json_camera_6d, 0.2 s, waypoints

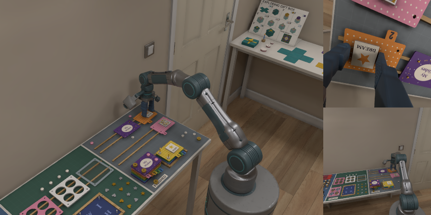R -102 42 2103, -9 83 55, -57 41 -71, 56. Base. Camera 2148, 4 -79 -61
{"arm": {"position": [-0.102, 0.042, 2.103], "rotation": [0.816, 0.379, -0.437, -0.571, 0.405, -0.714], "gripper": 0.056}, "base": [0.000, 0.000, 0.000]}

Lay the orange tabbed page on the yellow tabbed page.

{"arm": {"position": [-0.101, 0.047, 2.107], "rotation": [0.816, 0.377, -0.438, -0.571, 0.402, -0.716], "gripper": 0.056}, "base": [0.000, -0.001, 0.000]}
